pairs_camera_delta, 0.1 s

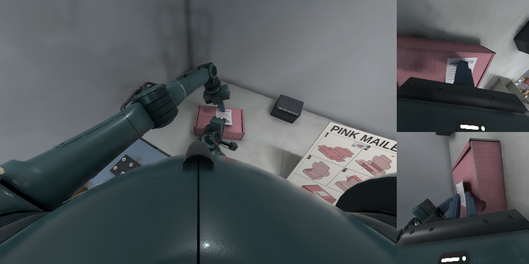R 115 -42 601, 46 -42 78, -5 87 50, 13. L 122 -113 660, 43 57 70, 89 -13 -44, 0. Base. Head 0 56. Camera 568, 0 -56 -83

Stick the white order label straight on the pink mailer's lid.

R: position x=+0 y=+1 z=-4 rotation rx=-0.2 ry=+0.0 rz=+0.0 | L: position x=+0 y=+2 z=+2 rotation rx=-0.1 ry=-0.1 rz=+0.1 | base forward=+0 left=+0 turn_left=+0.0
